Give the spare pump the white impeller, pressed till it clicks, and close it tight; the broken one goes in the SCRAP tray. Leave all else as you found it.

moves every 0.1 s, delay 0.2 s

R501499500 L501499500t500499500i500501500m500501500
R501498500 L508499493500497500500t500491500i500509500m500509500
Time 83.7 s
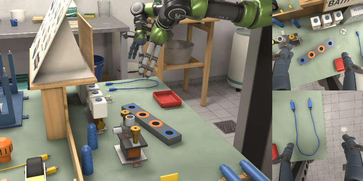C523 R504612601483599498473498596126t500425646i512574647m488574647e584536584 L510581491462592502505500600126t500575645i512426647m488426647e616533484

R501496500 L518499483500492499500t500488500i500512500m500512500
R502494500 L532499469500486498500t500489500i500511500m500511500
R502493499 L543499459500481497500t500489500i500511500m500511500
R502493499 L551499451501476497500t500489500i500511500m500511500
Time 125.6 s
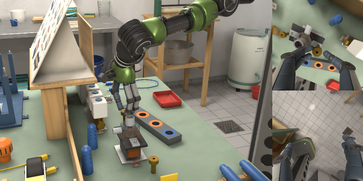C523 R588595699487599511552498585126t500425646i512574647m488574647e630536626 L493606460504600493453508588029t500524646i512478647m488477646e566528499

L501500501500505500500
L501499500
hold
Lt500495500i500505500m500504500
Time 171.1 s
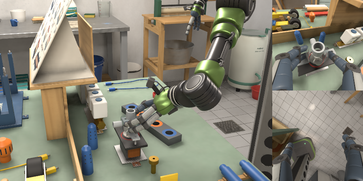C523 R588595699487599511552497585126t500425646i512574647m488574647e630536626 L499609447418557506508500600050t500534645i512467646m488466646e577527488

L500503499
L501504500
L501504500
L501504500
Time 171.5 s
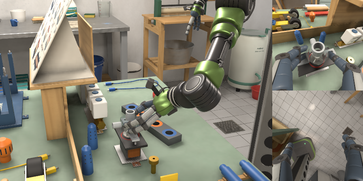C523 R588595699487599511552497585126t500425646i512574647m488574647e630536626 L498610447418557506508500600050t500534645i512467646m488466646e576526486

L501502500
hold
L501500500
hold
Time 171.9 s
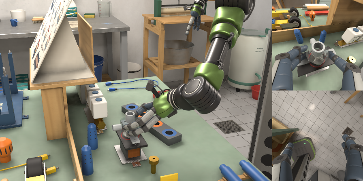C523 R588595699487599511552497585126t500425646i512574647m488574647e630536626 L498611447418557506508500600050t500534645i512467646m488466646e575525485

hold
L501502500
L501505500
L500508500
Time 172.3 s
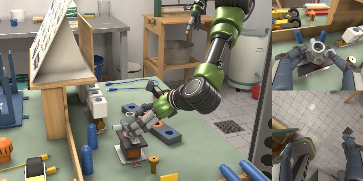C523 R588595699487599511552497585126t500425646i512574647m488574647e630536626 L498612447418557506508500600050t500534645i512467646m488466646e575525484

L500508500
hold
L501502500
hold
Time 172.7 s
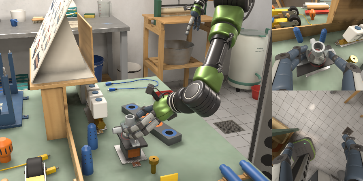C523 R588595699487599511552498585126t500425646i512574647m488574647e630536626 L498614447418557506508500600050t500534645i512467646m488467646e572522479

hold
hold
L501500500t500486497i500511498m500512498
Lt500499500i500500501m500500501
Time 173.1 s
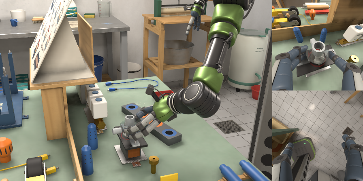C523 R588595699487599511552498585126t500425646i512574647m488574647e630536626 L498614447418557506508500600050t500534645i512467646m488467646e572521479

Lt500501500i500498500m500498500
Lt500502500i500497500m500497500
Lt500503500i500496500m500496500
L501497500t500504500i500495500m500495500
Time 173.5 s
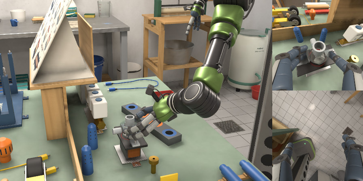C523 R588595699487599511552498585126t500425646i512574647m488574647e630536626 L498614447418557506508500600055t500537645i512465647m488465647e572522479

L506488500t500504500m500494500
L511478500t500502501m500495500
L513469500500496498500m500498500
L513463499500490495500m500501500
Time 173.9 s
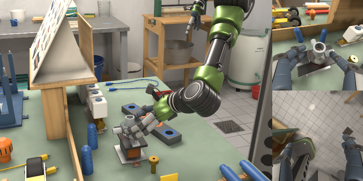C523 R587595699487599511552497585126t500425646i512574647m488574647e630536626 L500612446418557506508500600064t500541645i512461647m488460647e576525485

L512464496500483491500m500501500
L511472490501476488500
L510482485502471486500
L510491481503469485500
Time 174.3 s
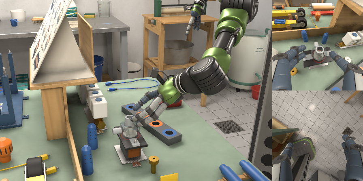C523 R588595699487599511552497585126t500425646i512574647m488574647e630536626 L503601445423564496494500600064t500541646i512460647m488460647e583532498

L509497479505468484500
L509500479506468485500
L509503480508468486500
L509506481509468486500
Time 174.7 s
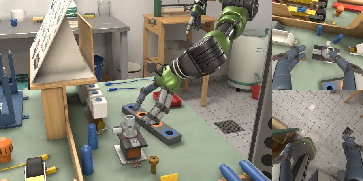C523 R588595699487599511552497585126t500425646i512574647m488574647e630536626 L507598437446579471453501589064t500541646i512460647m488460647e588534509

L508509482511468487500
L507511483512468488500
L506514485513469489500
L505516486513469490500
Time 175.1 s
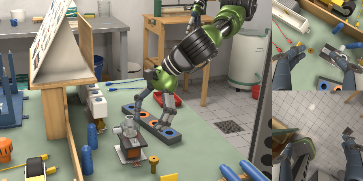C523 R588595699487599511552498585126t500425646i512574647m488574647e630536626 L511602430473590466423502564064t500541646i512460647m488460647e586534508

L504519489514469492500
L504521490515468494500
L503523492516468495500
L503525493517468496500
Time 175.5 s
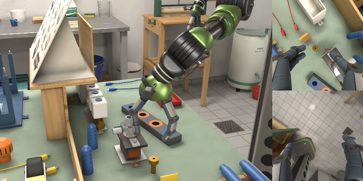C523 R588595699487599511552498585126t500425646i512574647m488574647e630536626 L512609426495597476405503531064t500541646i512460647m488460647e581532501

L502526495516471498500
L502525497513475499500
L502519499509483500500
L502510500505491500500
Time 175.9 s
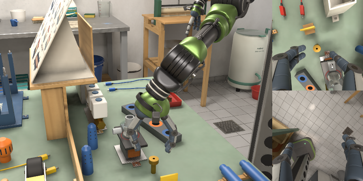C523 R588595699487599511552498585126t500425646i512574647m488574647e630536626 L513618424504600496400504496064t500541646i512460647m488460647e574528492

hold
hold
L501499501
hold
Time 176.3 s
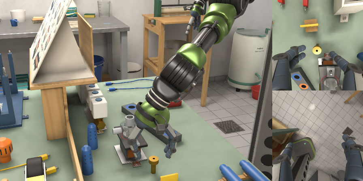C523 R588595699487599511552497585126t500425646i512574647m488574647e630536626 L513621424505600501401505488064t500541646i512460647m488460647e573526489

L501504501t500495500i500505500m500505500
L500510500
L500514501t500495500i500505500m500505500
L500513500t500495500i500505500m500505500
L501509500t500495500i500505500m500505500
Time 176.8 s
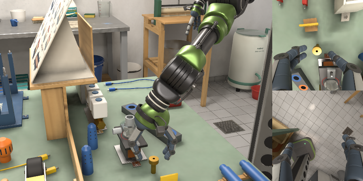C523 R588595699487599511552497585126t500425646i512574647m488574647e630536626 L513624424505600501401505488055t500537646i512465647m488464647e571525487

Lt500494500i500505500m500505500
Lt500494500i500505500m500505500
Lt500494500i500505500m500505500
Lt500494500i500506500m500505500
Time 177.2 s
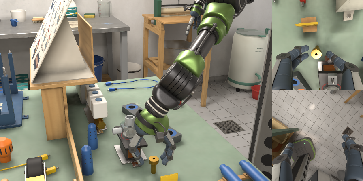C523 R588595699487599511552497585126t500425646i512574647m488574647e630536626 L513627424505600501401505488045t500531646i512469647m488469647e570524486

Lt500494500i500505500m500505500
Lt500494500i500505500m500505500
Lt500494500i500506500m500505500
Lt500494500i500506500m500505500
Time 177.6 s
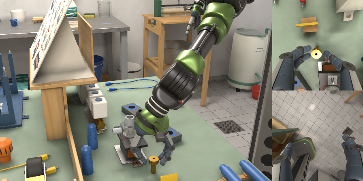C523 R588595699487599511552497585126t500425646i512574647m488574647e630536626 L513626424505600501401505488030t500523646i512476647m488475647e570524486

L501499501t500494500i500506500m500505500
Lt500494500i500506500m500505500
Lt500499500i500501500m500505500
Lt500495498i500504499m500503499
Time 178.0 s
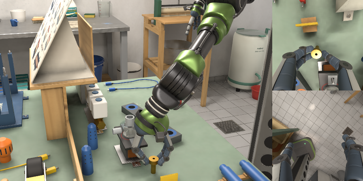C523 R588595699487599511552497585126t500425646i512574647m488574647e630536626 L513626424505600501401505488020t500517646i512481647m488480647e570524486

Lt500487494i500510496m500508497
Lt500480491i500515494m500513495
Lt500480490i500516493m500515494
Lt500481491
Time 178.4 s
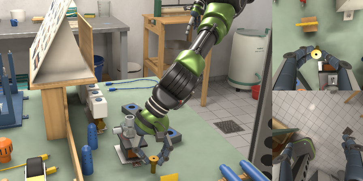C523 R588595699487599511552497585126t500425646i512574647m488574647e630536626 L513626424505600501401505488017t500516645i512482647m488481647e570524486

Lt500482492i500516494
hold
hold
L501498500
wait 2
L501498501
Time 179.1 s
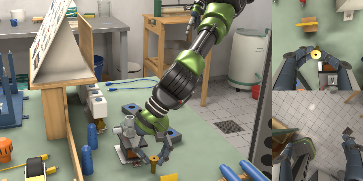C523 R588595699487599511552497585126t500425646i512574647m488574647e630536626 L513626424505600501401505488016t500515645i512482647m488481647e570524486

hold
hold
L501486501500498500500
L500471502500497500500
L496452506500494500500
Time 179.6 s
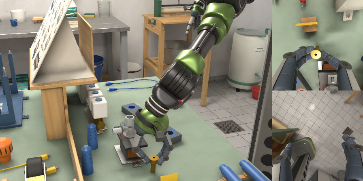C523 R588595699487599511552497585126t500425646i512574647m488574647e630536626 L513625424505600501401505488016t500515645i512482647m488481647e571525487

L489443511500491500500
L478447519500489500500
L470460525500489500500
L472480524500492500500
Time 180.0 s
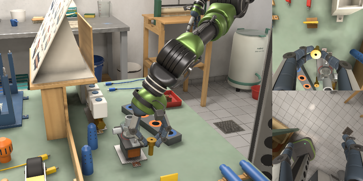C523 R588595699487599511552497585126t500425646i512574647m488574647e630536626 L510610426505600501402505480016t500515645i512482647m488481647e575529494

L480496518500495500500
L490503509
Lt500483493i500517494m500516494
hold
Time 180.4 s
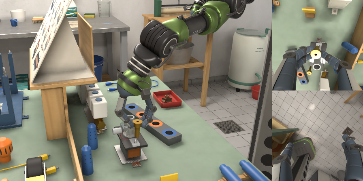C523 R587595699487599511552497585126t500425646i512574647m488574647e630536626 L501604435505600501405505471016t500515645i512482647m488481647e574530500

hold
hold
L500502499503500499500
L500504498505500498500
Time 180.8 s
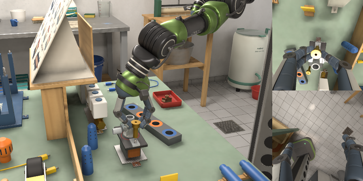C523 R588595699487599511552497585126t500425646i512574647m488574647e630536626 L501604434505600501405505471016t500515645i512482647m488481647e574530500

L500506497505500499500
L501506498
L502505499
L502503500
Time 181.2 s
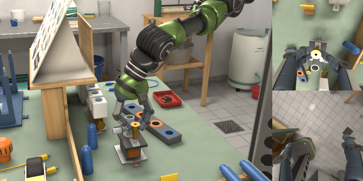C523 R587595699487599511552497585126t500425646i512574647m488574647e630536626 L500606434506600506405508471016t500515645i512482647m488481646e571529496

L502502501
L501500501
hold
hold
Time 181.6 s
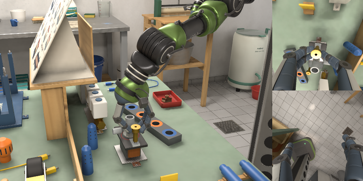C523 R588595699487599511552497585126t500425646i512574647m488574647e630536626 L500607434506600506405508471016t500515645i512482647m488481646e571528496

L501500500500502500500
L501501501500506500500
L501501500500519500500
L500501501500532500500
L500500501500541500500
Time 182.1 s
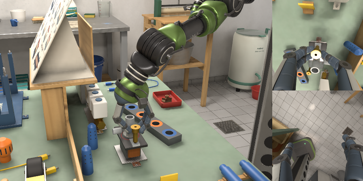C523 R588595699487599511552498585126t500425646i512574647m488574647e630536626 L500608434506600506403508475016t500515645i512482647m488481646e571528495

L500500502500545500500
L500500502500544500500
L500499502500540500500
L501497501500527500500
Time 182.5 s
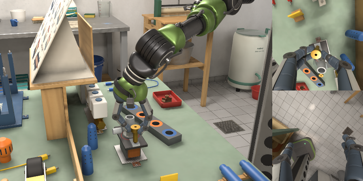C523 R588595699487599511552498585126t500425646i512574647m488574647e630536626 L500608435509600502403508523016t500515645i512482647m488481646e567525490

L501495500501514500500
hold
hold
hold
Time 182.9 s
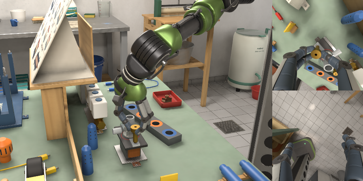C523 R588595699487599511552497585126t500425646i512574647m488574647e630536626 L500608435509600499414508550016t500515645i512482647m488481647e565523488

L501497500t500487495i500512495m500512495
L500498500t500495499i500504499m500504499
L500499500499499500500t500501500i500499500m500499500
L501499500499495501500t500502500i500498500m500498500
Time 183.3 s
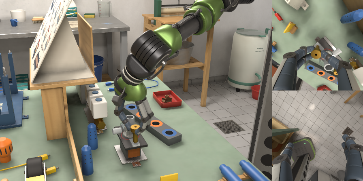C523 R588595699487599511552497585126t500425646i512574647m488574647e630536626 L500607435509600500414508551017t500516645i512482647m488481647e565523487

L503498500499476505500t500503500i500497500m500497500
L505498498498455509500t500504500i500496500m500497500
L510498489498440508500t500506500m500496500
L514498482498438505500m500499500
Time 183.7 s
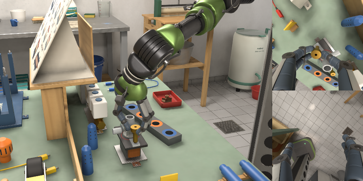C523 R587595699487599511552497585126t500425646i512574647m488574647e630536626 L500607434505600500404504528024t500519646i512479647m488477647e569526492

L520498492499456502500m500501500
L523500512499478501500
L510500530
L491500536
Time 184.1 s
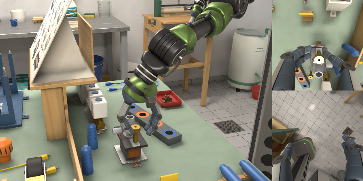C523 R588595699487599511552497585126t500425646i512574647m488574647e630536626 L506607432500600500404500471031t500525646i512477647m488477647e578531501

L472502529t500493498
L467502510t500487498
L473498482
L489499464t500498500
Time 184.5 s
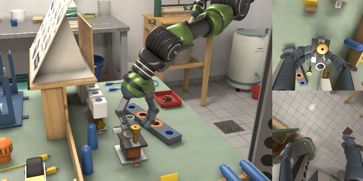C523 R588595699487599511552497585126t500425646i512574647m488574647e630536626 L499607440500600499404500470031t500525645i512477647m488477647e577532504

L512499461t500501500i500507498
L528499471i500515497
L535499492i500512497m500509498
L531501519i500503500m500509498
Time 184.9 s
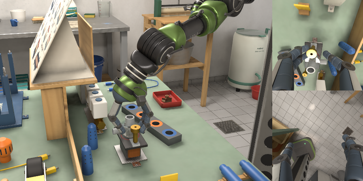C523 R588596699487599511552498585126t500425646i512574647m488574647e630536626 L500607430500600500405500470033t500524645i512475647m488471648e573529497

L512500536500500500500i500499500m500503499
L490498539i500498501m500500499
L472500530m500499500
L466501512t500488498
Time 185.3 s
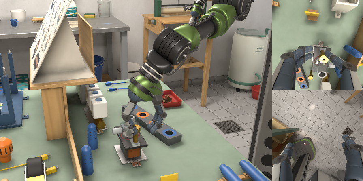C523 R587595698487599511552497585126t500425646i512574647m488574647e630536626 L505606435499600499405499469039t500534647i512478646m488478646e580532504

L472499481
L488499463t500498500
L512499460
L529499470t500501500i500515497
